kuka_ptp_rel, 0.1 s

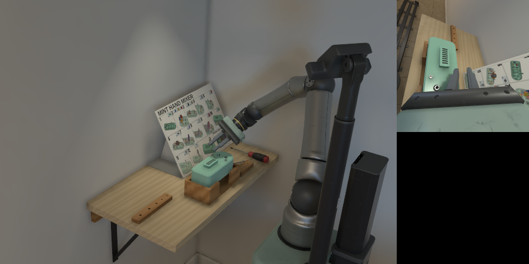R joints 73 34 42 108 41 60 18, 502 -158 164, 41 73 -55, 84 -7 54, 19. Torso joints 528. Base. Camera -376 1331 1080, 48 -75 -44, -83 -55 4

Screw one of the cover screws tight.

PTP_REL {A1 -0.71, A2 -1.22, A3 0.36, A4 -0.21, A5 -3.25, A6 -1.16, A7 -4.28}
